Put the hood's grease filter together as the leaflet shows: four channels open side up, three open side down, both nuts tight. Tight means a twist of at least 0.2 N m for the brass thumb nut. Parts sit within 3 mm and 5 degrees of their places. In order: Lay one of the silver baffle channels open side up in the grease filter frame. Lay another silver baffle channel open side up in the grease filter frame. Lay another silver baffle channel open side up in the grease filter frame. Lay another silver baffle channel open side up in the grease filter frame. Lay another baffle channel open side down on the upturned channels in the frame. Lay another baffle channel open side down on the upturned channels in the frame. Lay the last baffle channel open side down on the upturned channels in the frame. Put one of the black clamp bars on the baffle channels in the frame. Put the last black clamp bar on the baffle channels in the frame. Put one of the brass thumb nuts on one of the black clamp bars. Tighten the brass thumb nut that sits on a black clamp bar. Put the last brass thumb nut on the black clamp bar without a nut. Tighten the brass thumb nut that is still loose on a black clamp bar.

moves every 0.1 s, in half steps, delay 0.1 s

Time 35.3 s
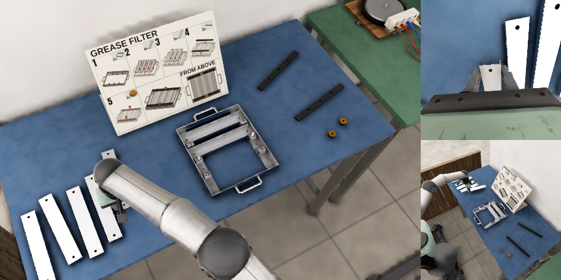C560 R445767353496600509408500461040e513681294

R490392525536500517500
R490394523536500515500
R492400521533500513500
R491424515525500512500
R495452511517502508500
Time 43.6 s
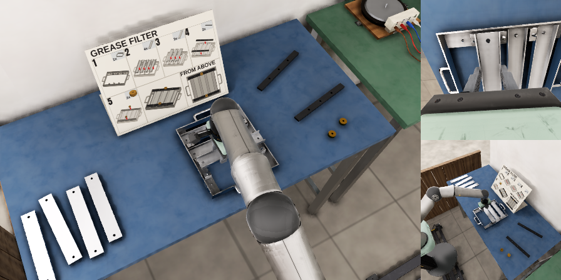C560 R516765392499600500454500589039e536674310

R500528500
R500538500
R500536502
R500528502
R500520500
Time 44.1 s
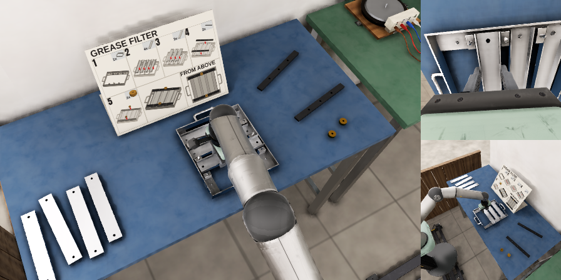C560 R516773392500600500454500589039e534677311

R500514498
R500514500
R500510500
hold
hold
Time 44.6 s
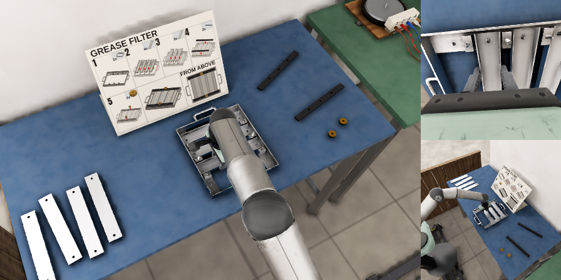C560 R516776392500600500454500589039e534679312

R500502500500500498514
R500502500500500498508
hold
R500500500500500500500
R500496500
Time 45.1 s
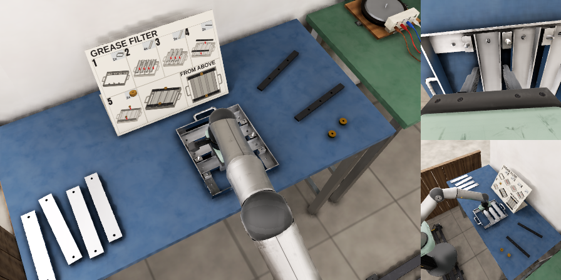C560 R516777392501600500454500589047e534679312

R500482500
R498464498500498500500
R489440491500494500500
R476426482500486500504
R450450461500470500500
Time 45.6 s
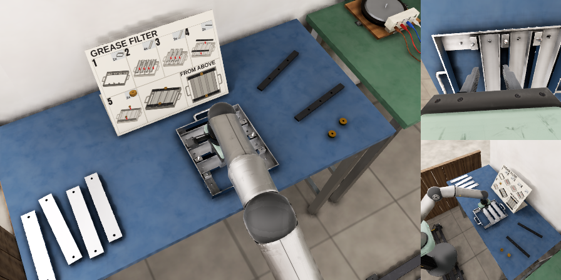C560 R515767391500600500451500587047e534675310

R428484443500456500497
R415500434500450500500
R415498432500448500500
R413500432498448500500
R415502432498448500500
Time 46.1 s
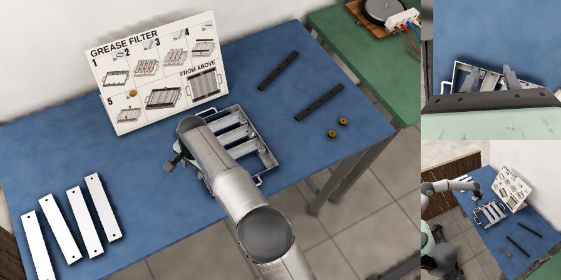C560 R494762375500600501419500558048e530668300

R415500434500448500500
R415500434500450500500
R415500434500450500500
R415502432500448500500
R415500432500448500500
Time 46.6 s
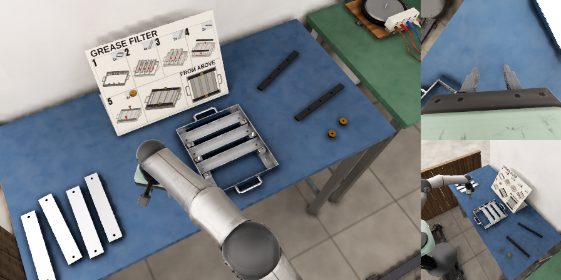C560 R470762356500600500401500513048e524668293

R415502434500450500500e465514475
R415502434498450500500
R415506434498450500500
R426520443500458500500
R441534452500470500500
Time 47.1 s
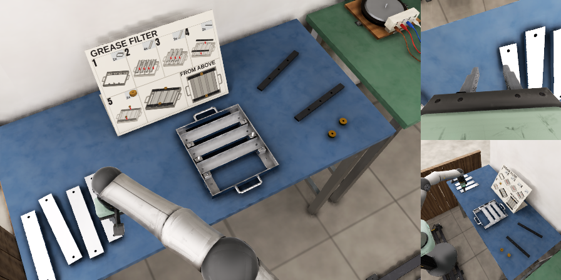C560 R447764338500600500406500465048e515672287

R461536470500482500500
R481530486
R493518495
R498510498
hold
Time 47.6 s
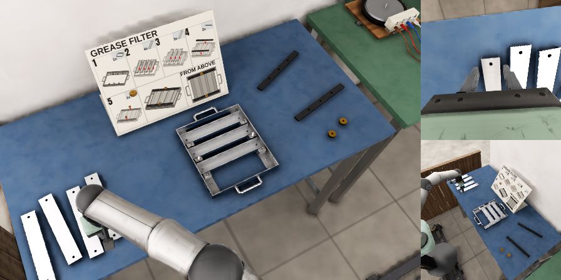C560 R440771332501600500411501455048e509678286

R500500500
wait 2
R500510500500498500500
R502520498
R502526500
R500526500
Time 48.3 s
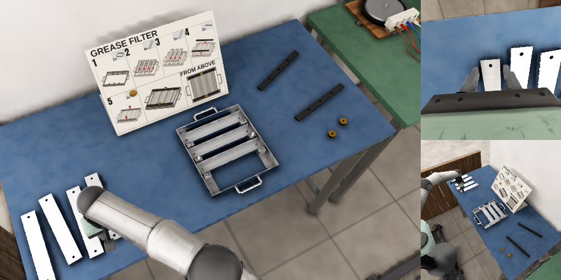C560 R440774332501600500411501454048e508679286

R500518500
R500510500500500502491
R500502500
hold
R498500500500500500497
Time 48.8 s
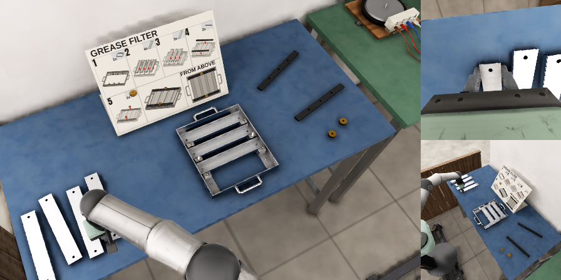C560 R440778332500600500411500454039e508680287

R500496500
R500484500502500500500
R498464502506500503509
R493436511519500510500
R492410519530500515500
R490396521536500519500
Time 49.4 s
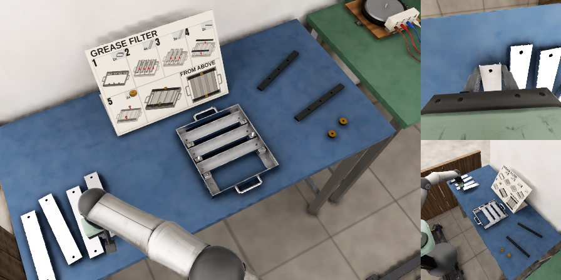C560 R439770333496600507411500454040e510675283

R488394523540500518500
R488394521540500518500
R488400519536500519500
R492424517528500515500
R495452511517500510500
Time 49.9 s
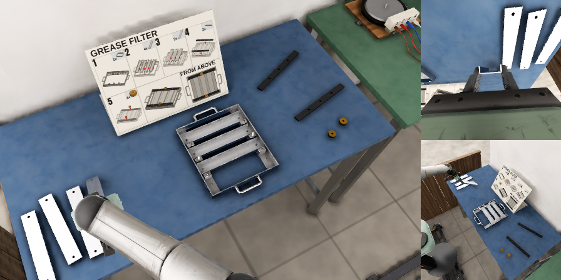C560 R436741339480589540411500454040e519659268

R496476504509500505500
R500492502
hold
hold
R500484500491500495500
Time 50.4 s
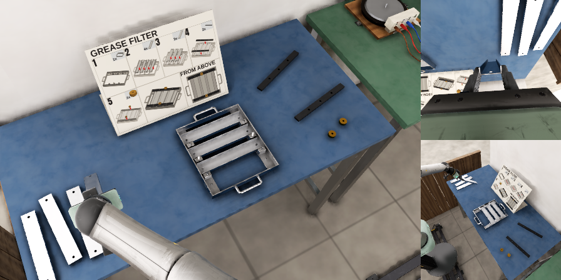C560 R435735341476585547411500454040e520656265

R500468500481500488500
R510454501466500481500
R522448500453500476500
R546462501447500475500
R568488501447500473500
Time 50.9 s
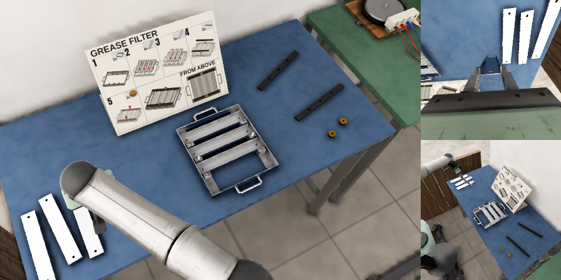C560 R439724341490597521411500454040e519661275

R583502502447500473500
R587504502447498471500
R589504503445498471500
R583506508449500473500
R565522526466500481500
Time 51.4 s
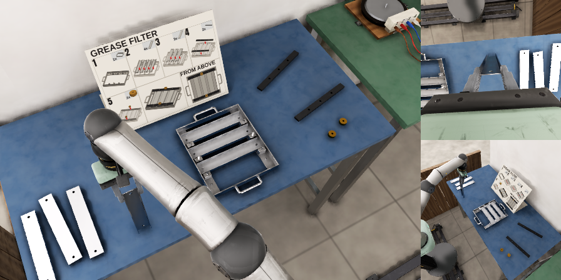C560 R461724341515595472412500453040e519674295

R538540542487500493508
R500556564515500507500
R468564582534500517500
R454576587538500520500
R456580583536500519500
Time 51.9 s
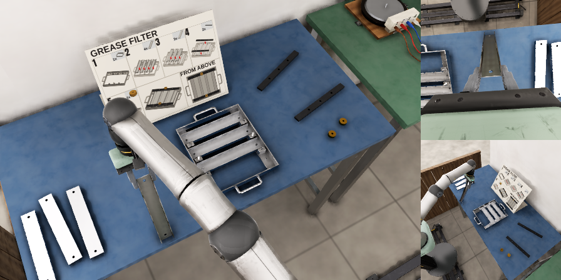C560 R463737357513596476412500453040e518686305

R461584574532500515500
R464592564525500514500
R471596551519500510500
R480592538515500507500
R484584526509500505500
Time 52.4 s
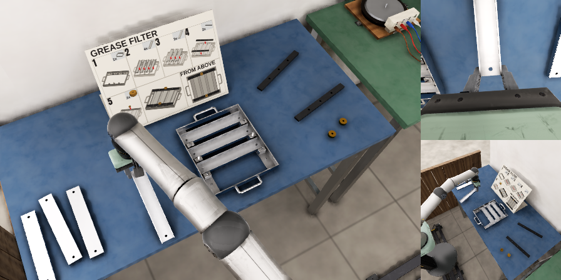C560 R455761374502600498412500453040e515696308

R490572517504500504500
R495554511
R496534504
R498522502
R500516502502500500514
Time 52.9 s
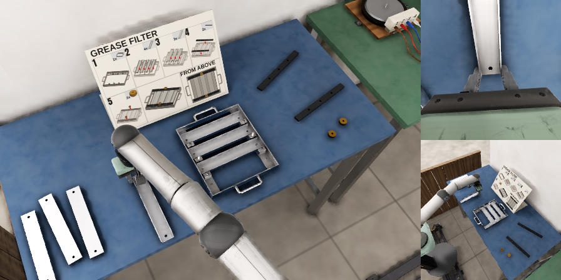C560 R453776377500600501412500453040e514705311

R500508500502500500509
hold
hold
hold
hold
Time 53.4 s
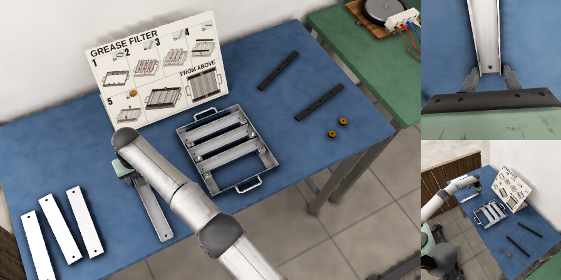C560 R453778377500600501412501453049e513706310

hold
R507500489
R514500475
R525498449
R537498430498500500500
R544498417
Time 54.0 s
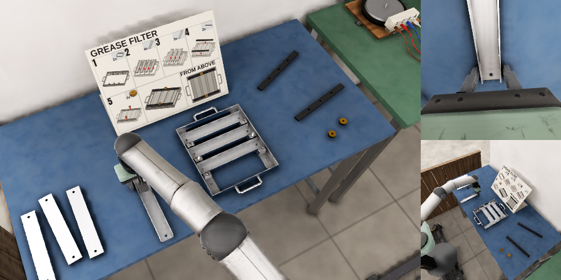C560 R456778372500600502412500453049e515694306

R546500415
R544500415
R541498422e515440452
R531500443498500498500
R521500464
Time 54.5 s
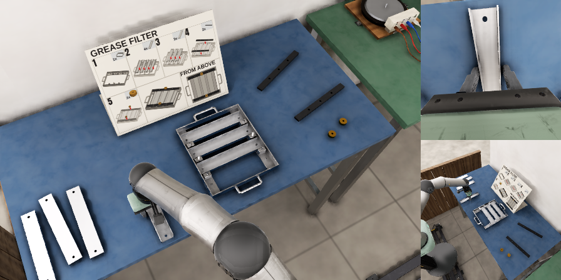C560 R468778349499600501412500453049e521671293

R511500485
hold
hold
hold
R500500500500500500460
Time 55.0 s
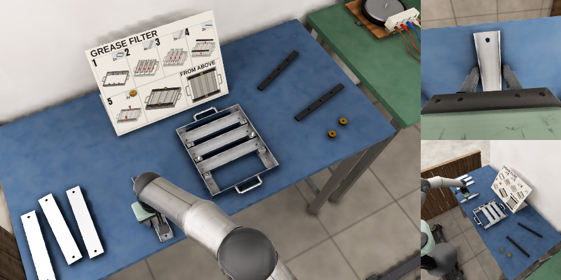C560 R470777344500600500412500453049e522667290

R500502500500500500460
R500500500500500500461
hold
R500498500500502500500
R500484500500504500500
R502464500500510500500
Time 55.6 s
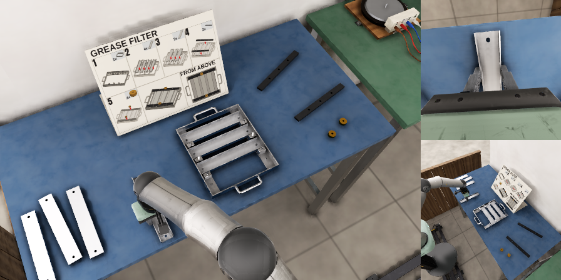C560 R470777344500600500411500454039e522667290

R511438507500524500500
R524424518500540500500
R552444535500554500500
R577476551500566500500
R590494558500570500500
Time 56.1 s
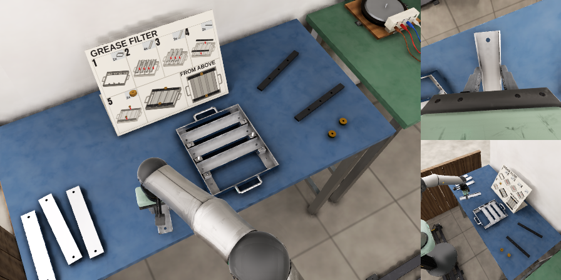C560 R476763348500600501402500481039e527661287

R590498559500570500500
R590500559500570500500
R588502560500568500500
R588502560500568500500
R588502558502568498500
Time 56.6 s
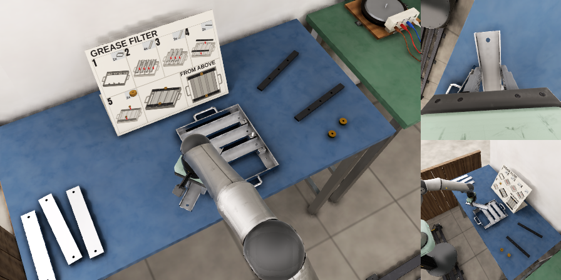C560 R501762364500600500412500547039e532660292

R581504552502564498500
R571508545500554500500
R551510533500538500500
R530508521502522500500
R513504511502512500500
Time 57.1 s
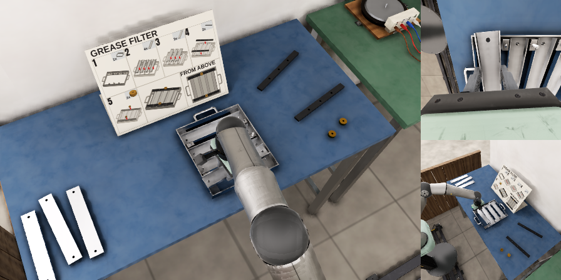C560 R521764377500600500449500586039e536663299

R507502505500506500500
hold
hold
hold
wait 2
R500514500
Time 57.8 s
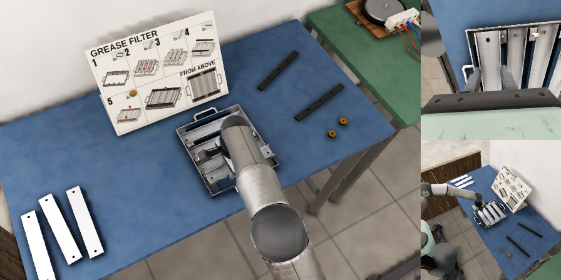C560 R523765379500600500454500589039e536664300

R502528500
R502538500
R500538500
R500530500
R500520500
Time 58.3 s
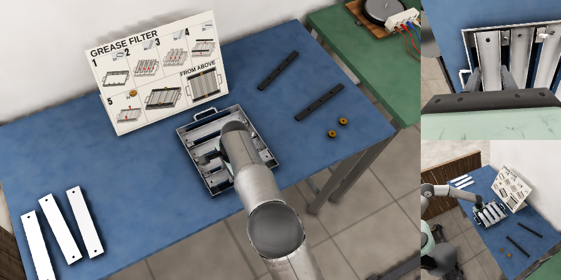C560 R523772379500600500453500589039e535667302

R500514500
R500514500
R500510500
hold
hold
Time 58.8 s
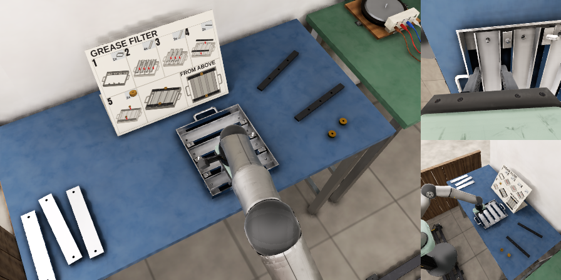C560 R523776379500600500454500589039e534669303

R500502500500500500514
R500502500500500500508
hold
hold
R500490500
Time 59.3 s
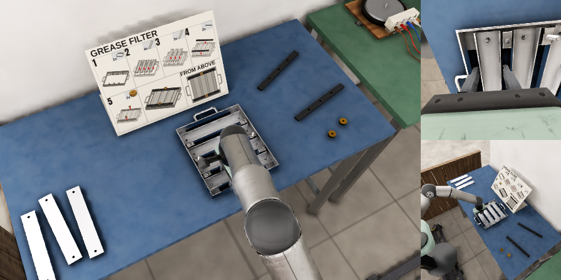C560 R523777379500600500454500589047e534669304

R500474500
R494450497500496500500
R481428492500492500500
R458436480500480500504
R426468465500466500500
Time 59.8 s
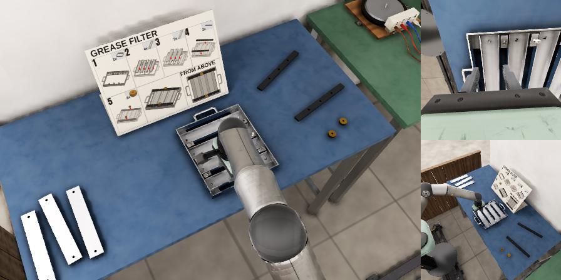C560 R520764378500600500449500586048e535664300

R405494455500458498497
R399502452500454498500
R401500451500454500500
R401500451498454502500e468508477
R401500451498454500500e466512479
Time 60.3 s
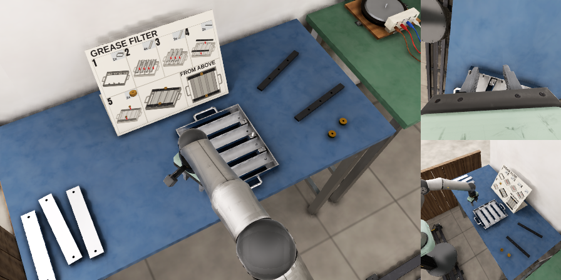C560 R495762365500600500419500559048e529663292

R399502454500456500500
R399500454500456500500
R401500453500454500500
R401500451500454502500
R403500451500456502500
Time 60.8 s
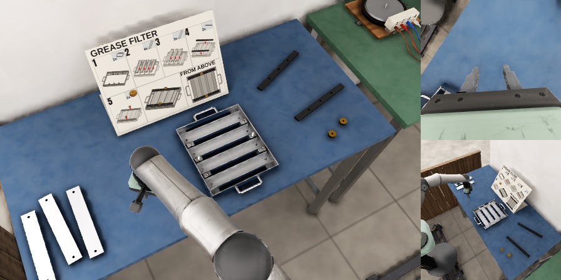C560 R467762352501600500402500519048e520667288

R401500453500456500500
R401502453500454500500
R401502451500454500500
R401502451500454500500
R407512457500460502500
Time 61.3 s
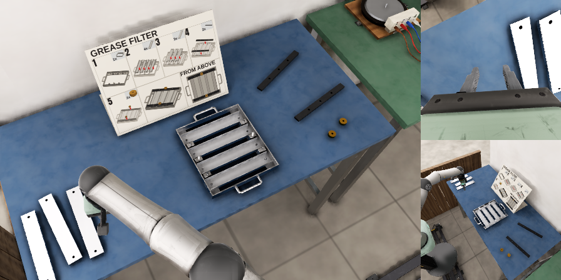C560 R440762339501600500403501475048e509678286

R418530462498468502500
R441536472498478500500
R466534485500488500500
R485522493
R494514499
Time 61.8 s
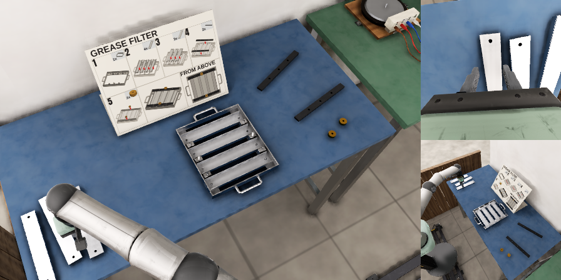C560 R423770331501600500411500454048e499694286

R498508500
hold
hold
hold
R500510500
R500522498
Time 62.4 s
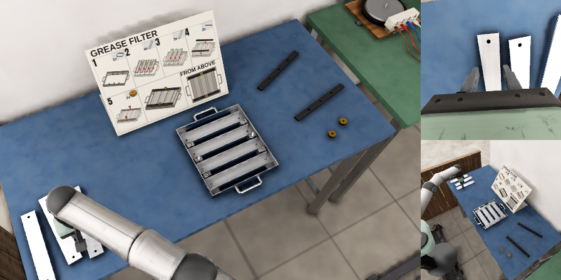C560 R423771331500600500411500454048e499696286

R500528498
R498526500
R500516500
R500508500500500500460
R500502500500498500460
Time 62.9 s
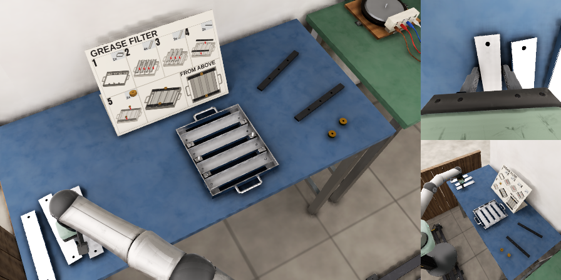C560 R423777331500600500411500454047e498698286

R500502502500500500460
R500502500
R500498500
R500484500500504500500
R502464502500510500500
R511436511500520500500
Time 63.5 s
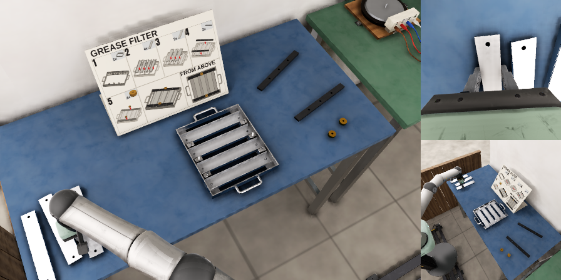C560 R423776331500600500411500455039e498698286

R522422524500532500500
R547442548500538500500
R569476566500540500500
R578496577500540502500
R580498579500540502500
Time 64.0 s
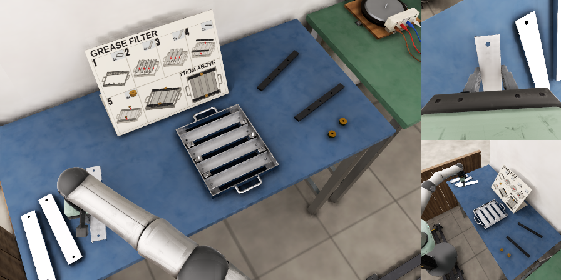C560 R433762341500600500401500483039e504688288

R578500577500540500500
R578500577502538500500
R578500579502538500500
R580500579500540500500
R580502577500540500500
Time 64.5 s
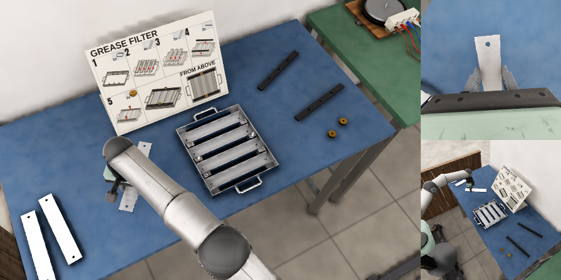C560 R454762362499600500402499521039e514682297

R578500577502538500500
R578500577502538500500
R578502577500538502500
R580500579500540502500
R580500579502540500500
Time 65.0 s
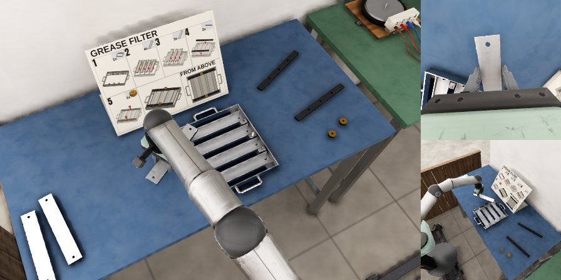C560 R476763383499600501417498556039e522684307

R578500577502538500500
R576500577502538500500
R573504571500536500500
R565510564500532500500
R547510546502522500500
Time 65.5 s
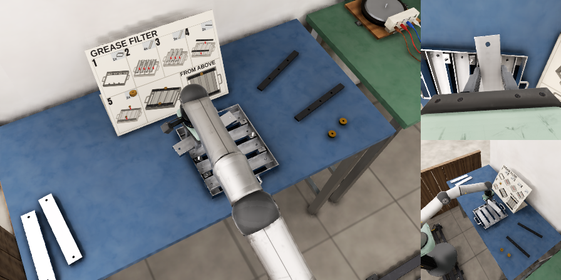C560 R498763404499600502443498582039e532694320

R527508528502514500500
R513504513
R507504507500504500500
hold
R500500500500500500500
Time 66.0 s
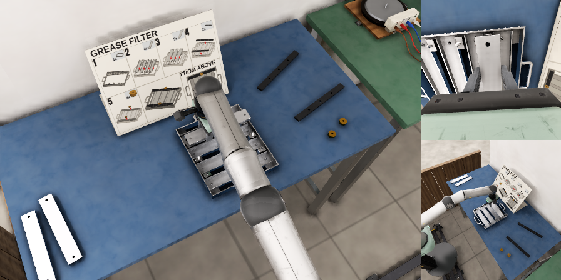C560 R505765412499600502454497589039e536701325

hold
hold
hold
R498512500
R498524500
R498528500
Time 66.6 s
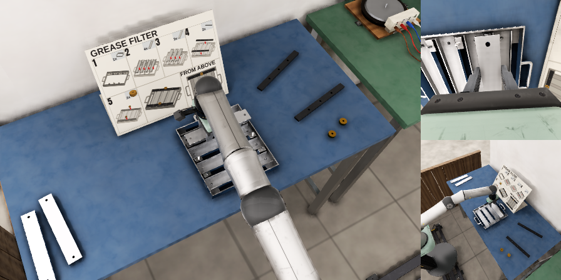C560 R505766412499600502454497589039e536701325

R500522498
R500518500
R498514500
R500516500
R500516500
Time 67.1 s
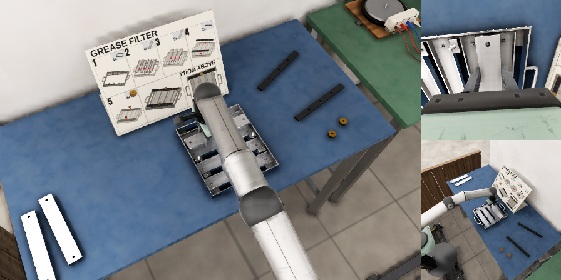C560 R505772412499600502454498589039e535703326

R500512500500500500500
hold
hold
hold
R500500500500500500514
R500500500500500500508
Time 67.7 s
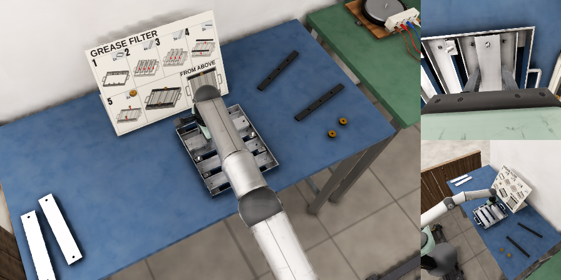C560 R505775412499600502454497589039e535703326

hold
hold
R500492500
R500478500
R493458495500496500500
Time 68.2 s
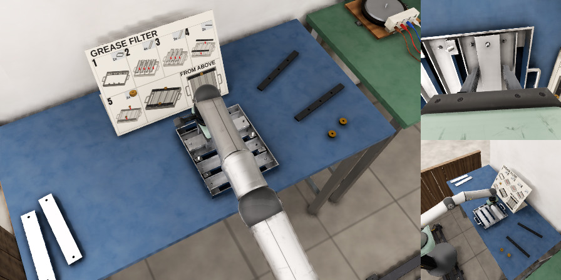C560 R505773412499600502454498589047e535703326

R484440483500490500500
R464444465500478500500
R442472443500462500500e464448457
R429494431500452498500
R427500427500450498500
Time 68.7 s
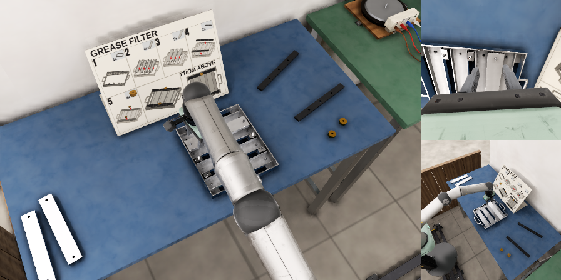C560 R495762402499600502435497576047e531693319

R429500427498452500500
R429500427498452500500
R427500429500450500500
R427500427500450498500
R427500427500450498500
